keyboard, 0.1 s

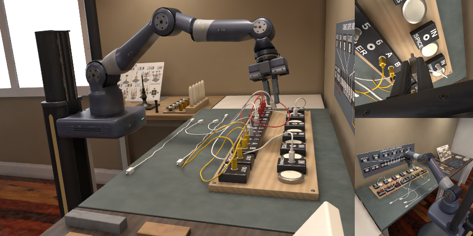R 277 198 1001, 4 93 -35, 87 -21 -45, 12. Base. Camera 1187, -2 22 97, 100 7 0

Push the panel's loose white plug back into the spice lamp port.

> d9 f3 s5 k3 q4 j2 x12
